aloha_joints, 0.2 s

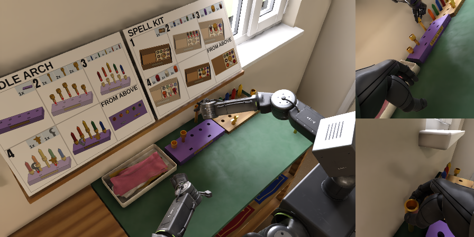R joints 93 14 -111 61 49 -74 151, 735 -146 103, 60 14 -78, 23 -97 0, 23, tips 13 22 104, 20 57 105, 6 58 105, -8 34 49, -18 33 44. L joints 104 68 -123 131 38 -39 61, 467 187 69, 15 -8 -99, -88 45 -17, 38, tips 13 -14 105, 18 -64 105, 3 -64 105, -10 -65 102, -23 -67 92. Torso joints 647. Base. Camera 19 597 1091, 53 -45 -72, -65 -76 0
[1.810, 1.189, -2.143, 2.282, 0.663, -0.677, 1.071, 0.47, 0.013, -0.014, 0.105, 0.018, -0.064, 0.105, 0.003, -0.064, 0.105, -0.010, -0.065, 0.102, -0.023, -0.067, 0.092, 1.621, 0.238, -1.944, 1.062, 0.859, -1.289, 2.640, 0.28, 0.013, 0.022, 0.104, 0.020, 0.057, 0.105, 0.006, 0.058, 0.105, -0.008, 0.034, 0.049, -0.018, 0.033, 0.044, 0.647, 0.000, 0.000, 0.000]

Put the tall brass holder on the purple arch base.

[1.810, 1.189, -2.143, 2.282, 0.662, -0.678, 1.071, 0.47, 0.013, -0.014, 0.105, 0.018, -0.064, 0.105, 0.003, -0.065, 0.105, -0.010, -0.064, 0.102, -0.023, -0.067, 0.092, 1.633, 0.247, -1.939, 1.078, 0.863, -1.299, 2.637, 0.09, 0.014, 0.031, 0.102, 0.020, 0.052, 0.104, 0.005, 0.053, 0.104, -0.009, 0.035, 0.048, -0.018, 0.034, 0.043, 0.647, 0.000, 0.000, 0.000]
